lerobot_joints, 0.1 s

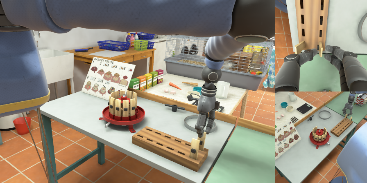R joints 94 58 -111 103 -69 -4 118, 722 -426 938, 4 2 -100, 95 29 5, 21, tips 0 -23 177, 15 21 178, -15 21 178. Torso joints 824. Base. Camera -22 -906 1415, 58 74 -34, 80 -60 4
{"j1.pos": 93.5, "j2.pos": 58.0, "j3.pos": -111.4, "j4.pos": 103.5, "j5.pos": -69.3, "j6.pos": -3.8, "j7.pos": 117.5, "grip.pos": 14, "thumb_x.pos": 0.0, "thumb_y.pos": -22.8, "thumb_z.pos": 176.6, "index_x.pos": 15.2, "index_y.pos": 21.5, "index_z.pos": 178.0, "middle_x.pos": -15.2, "middle_y.pos": 21.0, "middle_z.pos": 177.7, "t1.pos": 824.0, "forward.pos": 0.0, "left.pos": 0.0, "turn_left.pos": 0.0}

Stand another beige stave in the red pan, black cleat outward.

{"j1.pos": 92.2, "j2.pos": 57.8, "j3.pos": -111.4, "j4.pos": 103.0, "j5.pos": -68.2, "j6.pos": -4.6, "j7.pos": 117.1, "grip.pos": 14, "thumb_x.pos": 0.0, "thumb_y.pos": -22.9, "thumb_z.pos": 176.5, "index_x.pos": 15.2, "index_y.pos": 21.6, "index_z.pos": 178.3, "middle_x.pos": -15.2, "middle_y.pos": 21.1, "middle_z.pos": 177.7, "t1.pos": 823.9, "forward.pos": 0.1, "left.pos": 0.0, "turn_left.pos": 0.0}
